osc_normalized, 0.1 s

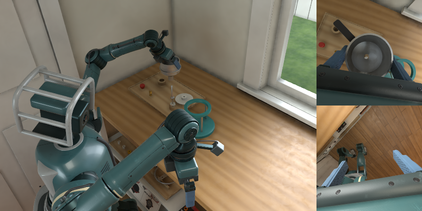R 353 -327 391, 0 0 -100, 0 -100 0, 110. L 499 458 277, 43 30 -85, 57 -82 0, 93. Base. Camera 231 -828 1079, 11 77 -63, 98 -20 -7

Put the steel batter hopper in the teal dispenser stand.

[0.000, 0.000, 0.000, 0.000, 0.000, 0.000, -1.00, 0.001, -0.135, -0.004, 0.008, -0.002, -0.073, -0.52, 0.000, 0.000, 0.000]
